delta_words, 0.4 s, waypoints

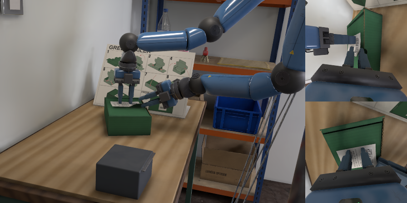R -84 340 1137, -2 100 0, 98 2 21, 30. L -11 332 1110, -88 42 21, 41 91 -9, 17. Base. Camera 437, 2 28 96, 100 -7 0

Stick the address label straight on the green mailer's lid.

R right 1 up 3 near 1 tipnear 1 L right 42 up 20 near 10 tipaway 0 open 11 B500500500
